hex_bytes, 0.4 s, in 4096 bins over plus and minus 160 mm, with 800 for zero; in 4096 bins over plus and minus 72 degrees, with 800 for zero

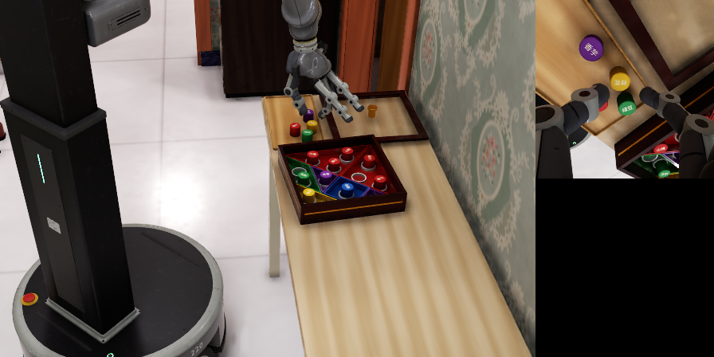R 120 1056 1710, 13 99 -8, 83 -15 -54, 35, tips 0 -30 176, 30 125 157, 0 28 178, -30 124 157. Base. Camera 1814, 0 60 80, 100 0 0

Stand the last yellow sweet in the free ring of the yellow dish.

8037D9911800800800C66800800800800800800800800800800800800800800800
